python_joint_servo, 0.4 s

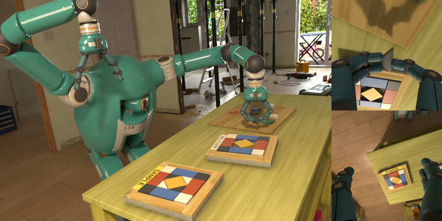R joints 27 135 40 107 141 -101 -42, 357 -257 326, 0 0 -100, 0 100 0, 126, tips 0 -75 146, 12 74 147, -12 74 147. L joints 114 78 -81 93 -81 85 72, 565 301 62, 0 0 -100, 84 54 0, 13, tips 0 16 130, 12 -14 131, -12 -14 131. Torso joints 330. Base. Camera 1192 -651 468, -76 59 -28, 64 76 -10
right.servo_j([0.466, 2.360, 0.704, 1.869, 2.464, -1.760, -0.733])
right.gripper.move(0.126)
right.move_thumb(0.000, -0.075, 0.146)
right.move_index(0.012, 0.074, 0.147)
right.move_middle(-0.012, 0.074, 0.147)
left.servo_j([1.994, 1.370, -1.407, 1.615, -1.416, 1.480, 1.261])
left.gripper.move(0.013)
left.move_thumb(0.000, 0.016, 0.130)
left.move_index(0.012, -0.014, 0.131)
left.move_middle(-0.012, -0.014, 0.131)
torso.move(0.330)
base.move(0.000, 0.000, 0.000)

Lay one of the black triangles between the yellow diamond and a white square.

right.servo_j([0.462, 2.358, 0.702, 1.874, 2.462, -1.754, -0.733])
left.servo_j([2.025, 1.213, -1.409, 1.609, -1.436, 1.489, 0.927])
left.gripper.move(0.000)
left.move_thumb(0.000, 0.009, 0.126)
left.move_index(0.012, -0.008, 0.129)
left.move_middle(-0.012, -0.009, 0.128)
torso.move(0.332)
